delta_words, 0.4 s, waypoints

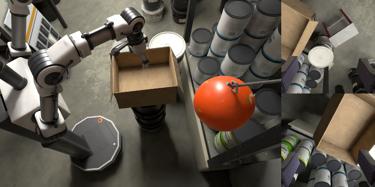R -75 672 498, 0 100 0, -56 0 83, 96. L -351 551 911, 0 100 0, -56 0 83, 96. Camera 2125, -9 89 44, 100 10 0

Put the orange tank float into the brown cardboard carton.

R right 4 up 19 near 16 tipaway 2 cw 4 tipright 4 close 43 L left 1 up 1 near 1 tipaway 0
